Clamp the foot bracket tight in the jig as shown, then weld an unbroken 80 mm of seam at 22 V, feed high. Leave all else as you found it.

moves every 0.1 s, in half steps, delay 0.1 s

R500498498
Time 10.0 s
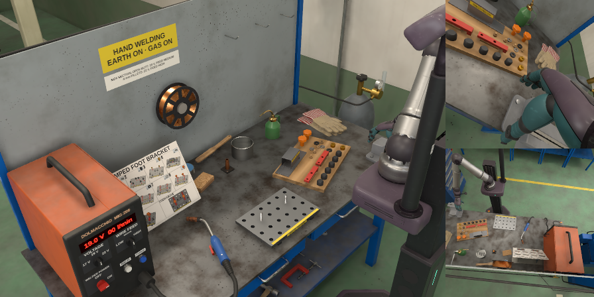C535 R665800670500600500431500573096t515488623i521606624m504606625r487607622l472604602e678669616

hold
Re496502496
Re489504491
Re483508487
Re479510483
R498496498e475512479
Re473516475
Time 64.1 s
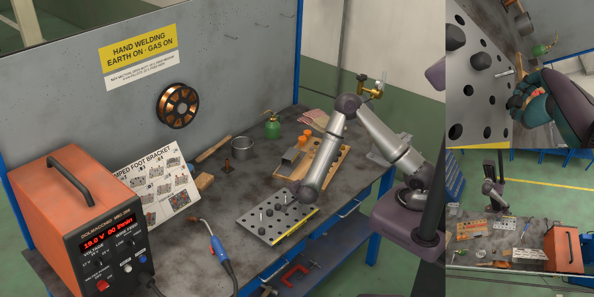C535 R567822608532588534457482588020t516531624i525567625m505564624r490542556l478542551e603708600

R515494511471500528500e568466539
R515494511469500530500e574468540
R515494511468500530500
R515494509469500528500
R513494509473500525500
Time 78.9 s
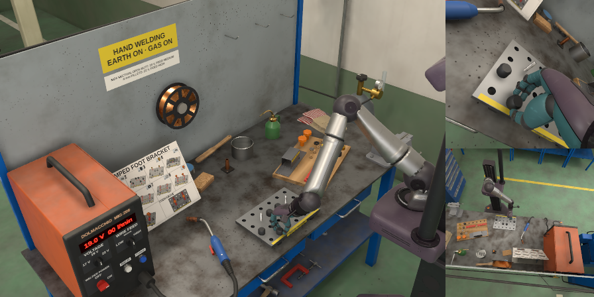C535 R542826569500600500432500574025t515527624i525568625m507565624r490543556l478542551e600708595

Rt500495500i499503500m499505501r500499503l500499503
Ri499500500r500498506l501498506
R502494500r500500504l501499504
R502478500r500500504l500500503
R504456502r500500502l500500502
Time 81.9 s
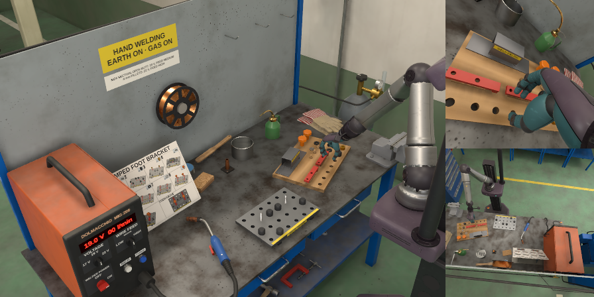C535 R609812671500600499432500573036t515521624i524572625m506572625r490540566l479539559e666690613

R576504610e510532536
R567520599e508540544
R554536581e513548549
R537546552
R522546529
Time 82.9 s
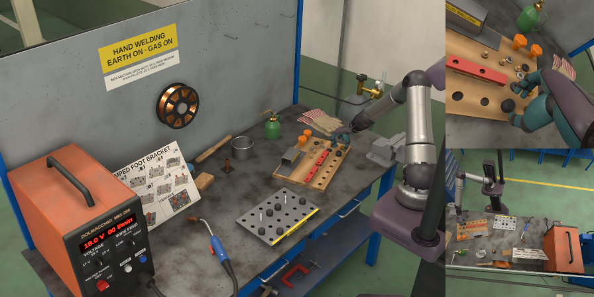C535 R626821698500600499432500574036t515521624i524572625m506572625r490540566l479539559e671703627

hold
R498498496
hold
R498498496
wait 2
R500514498
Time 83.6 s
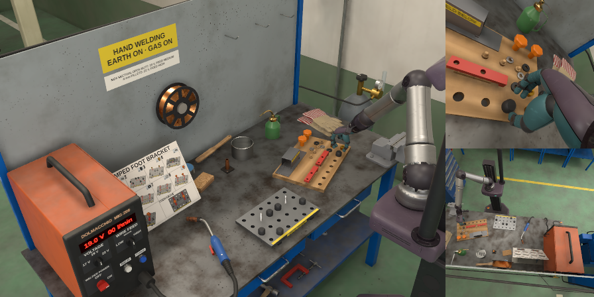C535 R626821697500600500432500574036t515521624i524572625m506572625r490540566l479539559e671703627

R500528498
R502538498
R500534500
R502524498
hold
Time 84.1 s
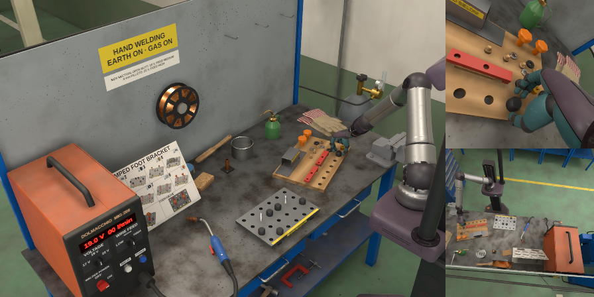C535 R626827698500600499432500574036t515521624i524572625m506572625r490540566l479539559e673707630

hold
R500498498t500505500i500494500m500495500
Rt500511500i500488500m500489500
hold
Rt500502499i499499499m500499499
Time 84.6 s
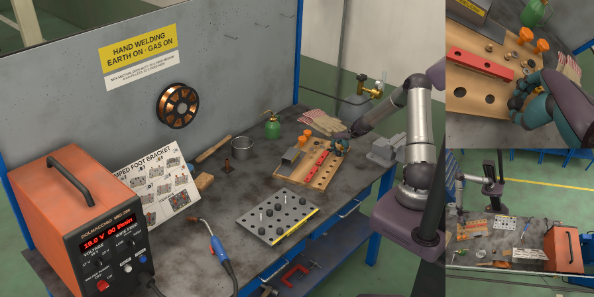C535 R626828698500600500432500574024t515527624i524565626m506565626r490540566l479539559e674708630

Rt502515495i498495497m500495496r500500498l500500498
Rt503528489i498488495m499489494r500500497
Rt503531488i498484495m499486494r500500497l501500497
Rt503531488i498483494m500485494r500500497
Ri497482494m500485494r500500497l501500498
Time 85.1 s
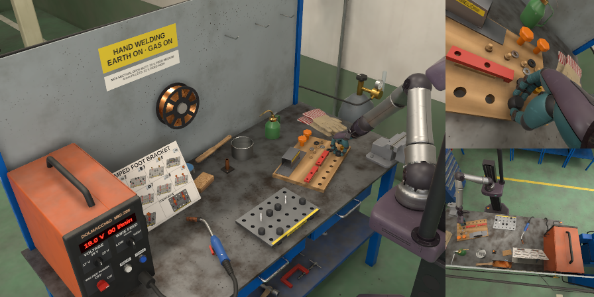C535 R626828698500600499432500574021t515530623i524565625m505565624r490540563l479539557e674708631

Rr500500497l500500498
Rr500500497l500500498
hold
Ri497483494r500501497l500501498
R500490498
R500478498
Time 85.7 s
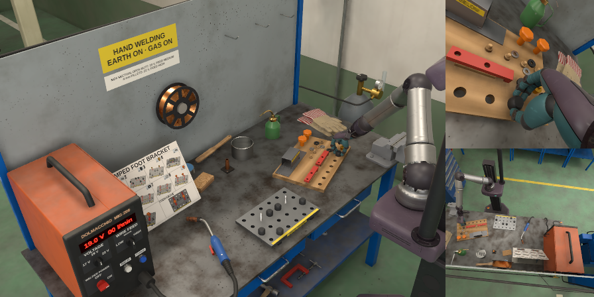C535 R626828698500600499432500574021t515529624i524565625m506564624r490540559l479540553e674708631

R500462498t503531487r499501499l500501499
R500450498
R500434494
R495418486r500501499l500501499e474446453
R484418465e475440443
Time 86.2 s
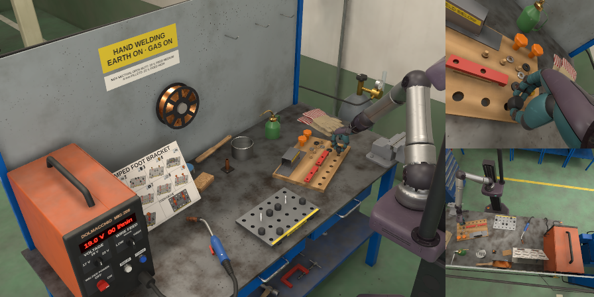C535 R626820698500600500432500574020t515529624i524565625m506564624r490542557l478541552e670702626

R467434434
R451458406
R442478391
R438490385500500500500
R440498383
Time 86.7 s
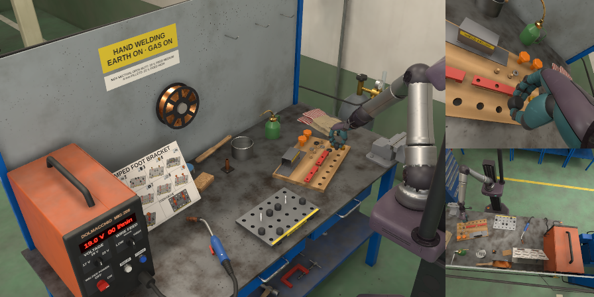C535 R618808684500600500432500574020t515529624i524565625m506564624r490542556l478542551e666690614

R440498383
R442500383
R440498383e495486476
R440500383e485486479
R440498385e473486477
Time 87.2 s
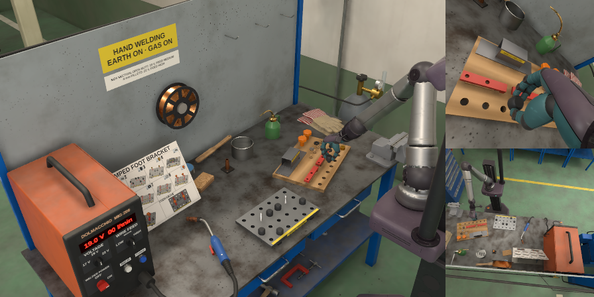C535 R605808659500600500433500574020t515529624i524565625m506564624r490542556l478542551e667686607

R440498383e469488480
R440498383e463490480
R440498383e457492482
R442498385e451494485
R442498385e447496487
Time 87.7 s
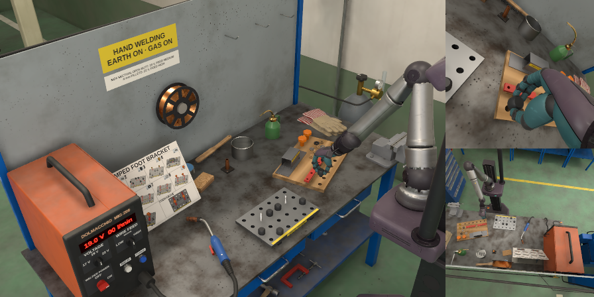C535 R591808634500600500433500574020t515529624i524565625m506564624r490542556l478542551e660683603

R442498385e443500489
R440498383
R442502385
R442510385
R449526401
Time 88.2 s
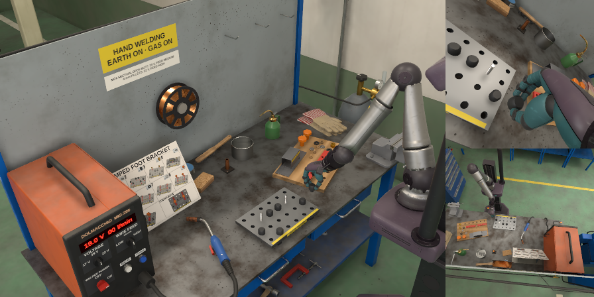C535 R577808609500600500433500574020t515529624i524565625m506564624r490542556l478542551e647683601

R460548422
R475560449
R489560473
R497544488
hold
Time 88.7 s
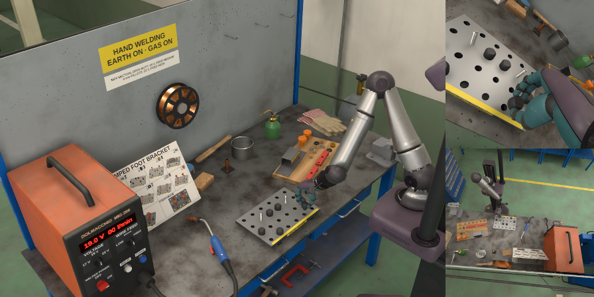C535 R569818594500600500432500574020t515529624i524565625m506564625r490542556l478542551e629694608

hold
R502500500
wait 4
R504498500
R506498502
hold
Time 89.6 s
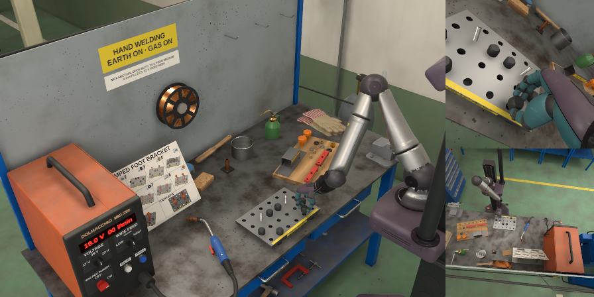C535 R569821593500600500432500574020t515529624i524565625m506564625r490542556l478542551e626697609

hold
hold
hold
R500502498
R500508498
R500516498
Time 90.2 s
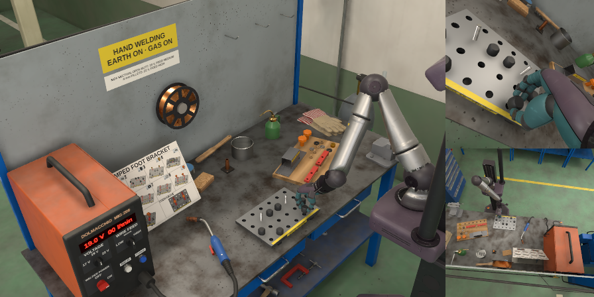C535 R569821593500600500432500574020t515529624i524565625m506564625r490542556l478542551e625697610

R502520500
R502520500
R502520500
R502514500
hold
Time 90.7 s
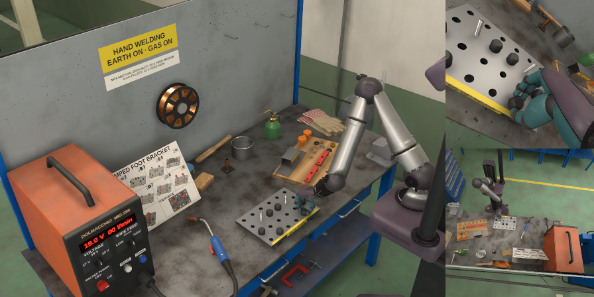C535 R569826593500600500432500574020t515529624i524565625m506564625r490542556l478542551e622701612

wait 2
Rt501516495i499491498m500493498
Rt500500501i500499500m500499500
Rt500498500i500502500m500502500
Rt500496500i500504500m500504500
Rt500494500i500506500m500506500r500499502l500499501
Ri500505500m500506500r500497503l501498505
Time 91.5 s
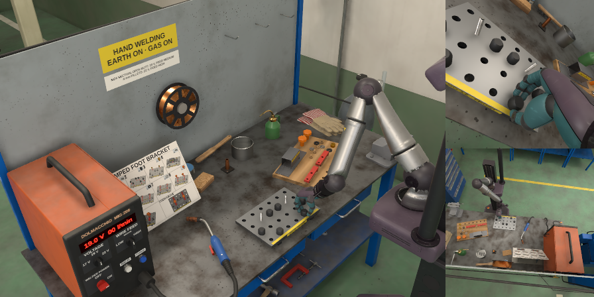C535 R569826593500600500432500574026t514526624i524567625m506567625r490542556l478542551e622702612

Ri499502500m501503500r500499506l500499503
Rt501499500r500499504l501498503
R502488500r500500503l501498503
R502470500r500500502
R506446504r500500502l500500502
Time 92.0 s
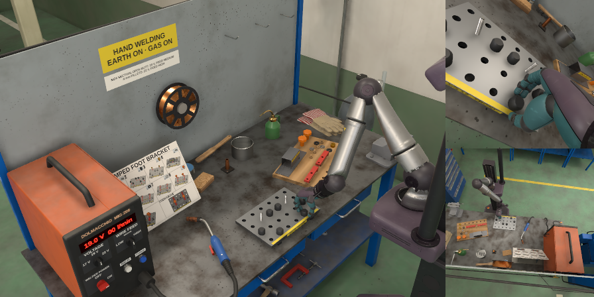C535 R569826593500600500432500574035t515522624i523572625m507572625r490540562l479539556e622701612

R511426511r500500502l500500502
R524426535500502500500t500502500i500499500m500499500r500500502l500501502
R540444568500508500500t500509498i500496499m500496499r500501500l500501500
R555468595500512500500t500503500i500499500m500499500r500500501l500500501
R562486611500514500500t500508498i500496499m500496499r500500499l500500499
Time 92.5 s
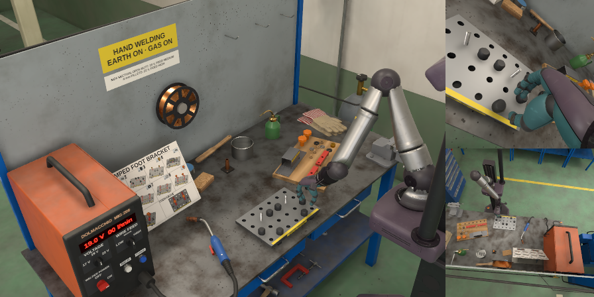C535 R572813598500600500434500575031t515524624i523570625m507571625r490540565l479539559e636689605

R564494613502512502500t500500501i500500501m500500501r500500501l501500501
R566498613502512502500t500496501i500501501r500500501
R566500613502512500500
R566500615502514500500
R566500615502514500500t500499500
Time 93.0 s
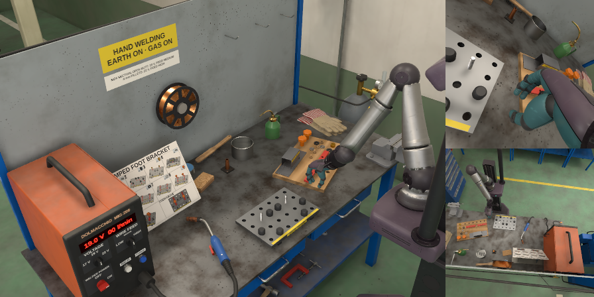C535 R585811623499600501441499581030t515525624i523570626m507569625r490540566l479539560e650685605

R566498615502514502500
R566498613500512502500
R566498613502512502500
R566498613502512500500
R564498613502514500500
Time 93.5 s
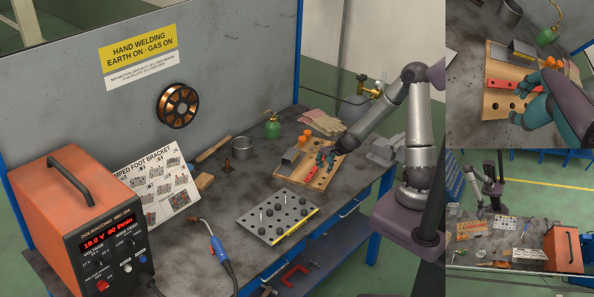C535 R599812648499600501449498586031t515524624i523570626m507569625r490540566l479539560e661686608

R564498615502514500500
R564498615502514500500
R566498613502512500500e505516520
R564500613502512502500e493516520
R564498613502512502500e483516521
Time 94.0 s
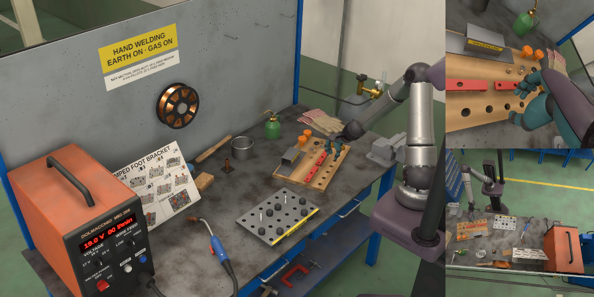C535 R613812673499600502458498591031t515524624i523570626m507569625r490540566l479539560e665689612

R564498613502512500500
R564498613502514500500
R564502611502514500500
R557514601502512500500
R549534586502510500500
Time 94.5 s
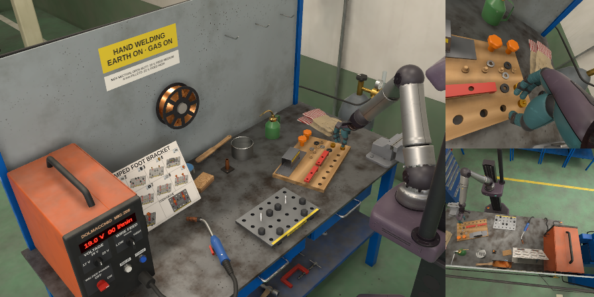C535 R627812698499600503467497594031t515524624i523570626m507569625r490540566l479539560e657693618

R533546560
R522552535502504500500
R511538515
R504522504
hold
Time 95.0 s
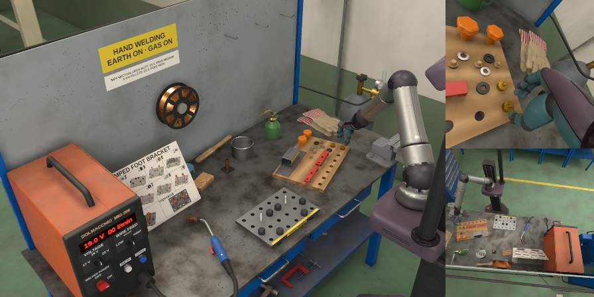C535 R634821710499600503471497596031t515524624i523570626m507569625r490540566l479539560e658703627

hold
hold
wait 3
R500498496
R498500494
hold
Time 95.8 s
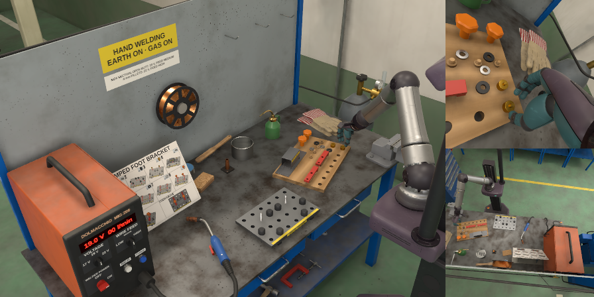C535 R634822711499600504471496596031t515524624i523570626m507569625r490540566l479539560e660704628

hold
hold
R500512498
R500526498
R500536500
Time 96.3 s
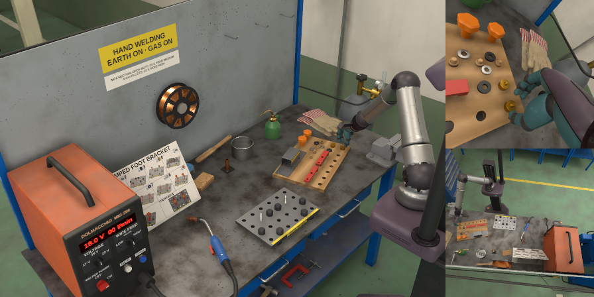C535 R633823710499600504471496596031t515524624i523570626m507569625r490540566l479539560e661704629

R500536500
R500524498
hold
hold
Rt500505500i500493500m500494500
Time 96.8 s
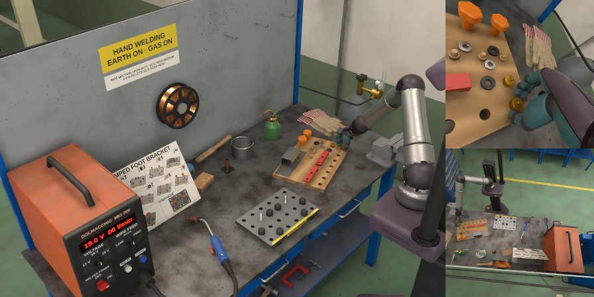C535 R633829710499600504471496596031t515524624i523570626m507569625r490540566l479539560e668710632

R500500498t500502500i500497500m500499500
Rt501510498i500494498m499495498r500500499l500500499
Rt502520495i499491497m499491497r500500497l500500497
Rt502525492i499488496m499488496
Rr500500497l501500497
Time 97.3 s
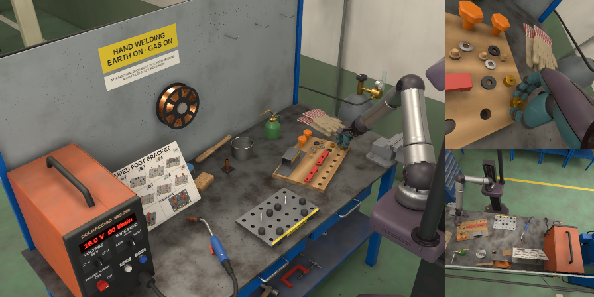C535 R633829710499600503471496596017t516532623i523563625m506564624r490540564l479539558e668710632

Ri498488497m500490496r500500497
Rm500489496r500500497l501501498
Rt502521492r500500497l500500498
Rr500500497l500500498
hold
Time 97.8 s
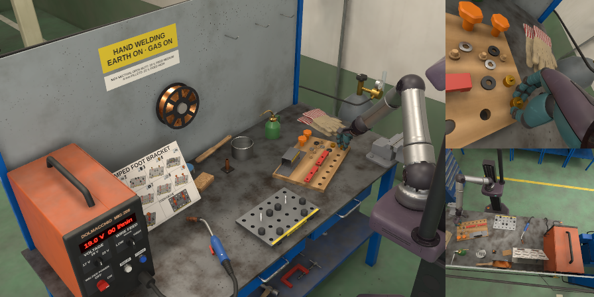C535 R633829710499600504471496596016t516532623i523562625m506563625r490540560l479540554e668710632

Rr500501498l500501498
hold
R502492498
R502480498r499501499l500501499
R500464498
R500450498
R498434496t501521492r500502499e426450460
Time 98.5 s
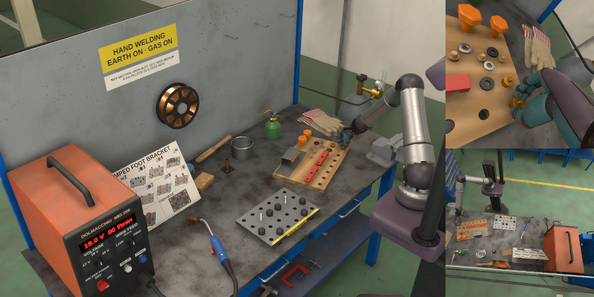C535 R633827710499600504471496596016t516532623i523563625m506563625r490541557l478541551e666708631

R493416490e413444444
R477412473500496500500
R451424448500488500500
R428450426500482500500
R415476412500480500500
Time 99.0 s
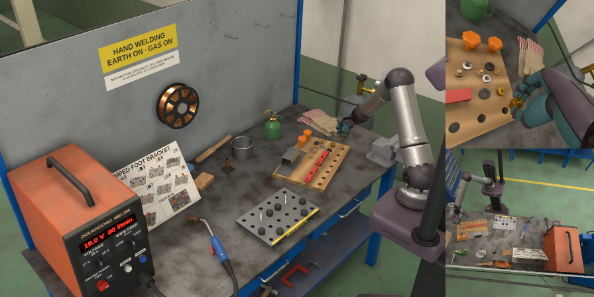C535 R630811707499600504469496595016t515532623i523562625m506563625r490543556l478541551e651696620

R411492406500478500500
R409498407500478500500
R409498407500478500500
R409498407500478500500
R407500405498478500500e495490486
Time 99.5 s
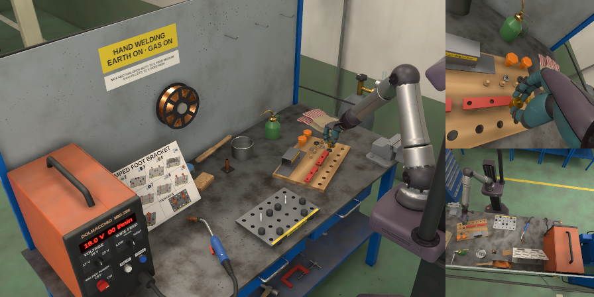C535 R610808688498600504454496589016t515532623i523562625m506563625r490543556l478541551e653690613

R409498405498478500500e485492487
R407498405500478500500e475492485
R409498407500478500500e473494487
R409500407500478502500e467498488
R407498407498476502500e463498486
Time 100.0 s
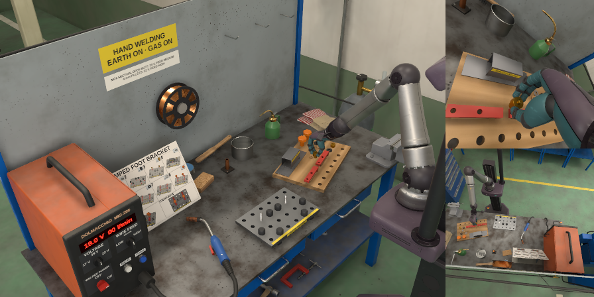C535 R590808668498600503440496580016t515532623i523562625m506563625r490543556l478541551e651688610

R409498405498478502500e459500484
R407498407500478500500
R409498407500478500500
R409498407500478500500
R409498407500478500500
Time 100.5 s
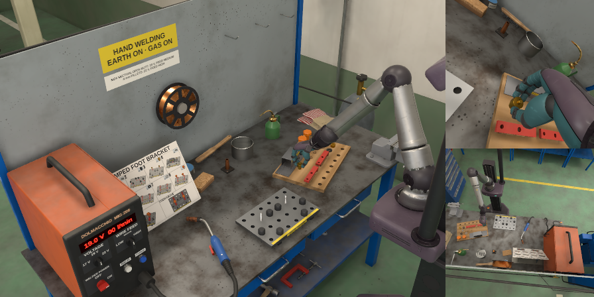C535 R569808648497600503428496569016t515532623i523562625m506563625r490543556l478541551e642688606

R409498407500478500500e443506477
R409498407500478502500e441508475
R409498407500478502500e443510475
R409498409500478502500e445514477
R409498409500478500500e445518479
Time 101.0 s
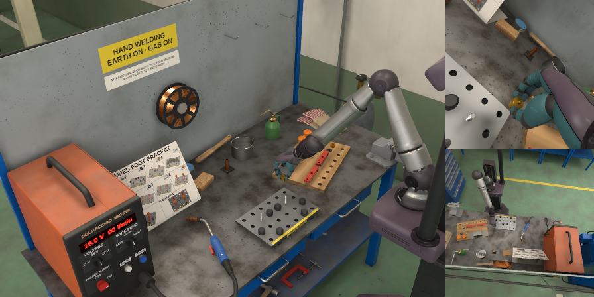C535 R549808628497600502417496556016t515532623i523562625m506563625r490543556l478541551e630689601

R409496407500478500500
R409496407500478500500
R411502408500478502500
R413510410500476502500
R424530422500480502500
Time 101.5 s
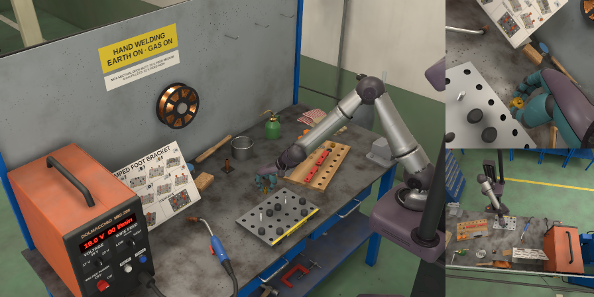C535 R528808608496600502409496542016t515532623i523562625m506563625r490543556l478541551e618694597

R443552441500486500500
R466564462500492500500t501520493i498488495m500489495
R485560481
R496544492
hold
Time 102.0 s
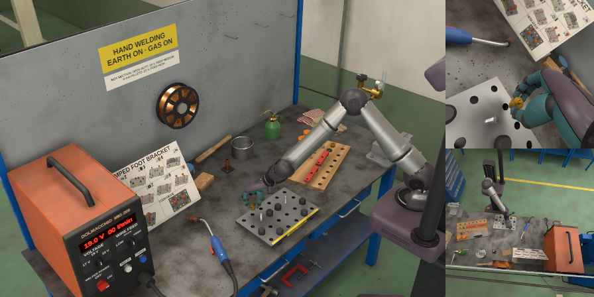C535 R516819596497600501405496532016t515532624i523562625m506563625r490543556l478541551e605703596

hold
hold
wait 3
R504498502
hold
hold
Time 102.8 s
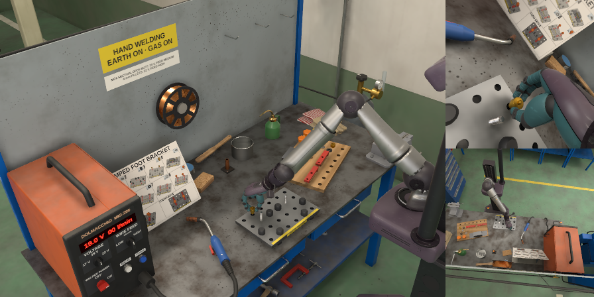C535 R516822596496600501405496532016t515532624i523562625m506563624r490543556l478541551e604705597

R504498502
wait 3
R502502498
R502508496
R502516496
R502520498
